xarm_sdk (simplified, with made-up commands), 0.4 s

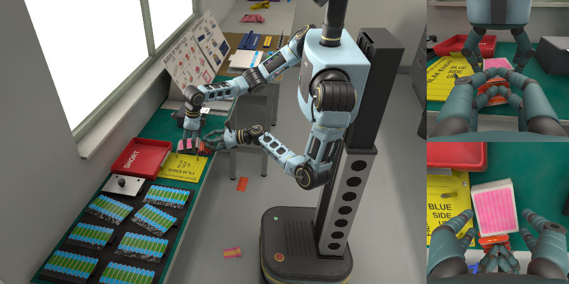R 544 -25 839, 9 -1 -100, -12 -99 -1, 78, tips 19 -47 131, 19 47 131, -19 47 131, -19 -47 131. L 479 -18 844, 96 -11 -26, -11 -99 0, 0, tips 19 6 130, 19 -7 130, -19 -6 130, -19 7 130. Base. Camera 335 1083 1675, 9 -79 -60, -100 -8 -3
right.set_servo_cartesian([544.4, -24.9, 839.5, -179.7, -5.2, -7.0])
right.set_gripper_position(594)
right.move_thumb(18.5, -47.5, 131.2)
right.move_index(18.6, 46.8, 131.1)
right.move_middle(-18.6, 46.9, 131.2)
right.move_ring(-18.6, -47.4, 131.0)
left.set_servo_cartesian([479.3, -17.6, 843.9, 179.8, -74.9, -6.2])
left.set_gripper_position(0)
left.move_thumb(18.6, 6.0, 130.3)
left.move_index(18.6, -7.1, 130.2)
left.move_middle(-18.6, -5.9, 130.0)
left.move_ring(-18.6, 7.2, 130.1)
base.move(0.0, 0.0, 0.0)

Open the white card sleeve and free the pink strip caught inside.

right.set_servo_cartesian([544.2, -45.0, 850.0, -169.8, 6.3, 1.7])
right.set_gripper_position(592)
right.move_thumb(18.5, -47.2, 131.3)
right.move_index(18.6, 46.8, 131.2)
right.move_ring(-18.6, -47.6, 130.5)
left.set_servo_cartesian([483.6, -31.3, 835.4, 179.5, -74.9, -2.7])
left.move_thumb(18.6, 3.6, 129.1)
left.move_index(18.6, -3.0, 129.1)
left.move_middle(-18.6, -2.7, 128.6)
left.move_ring(-18.6, 4.1, 128.7)
base.move(0.0, -0.1, 0.0)
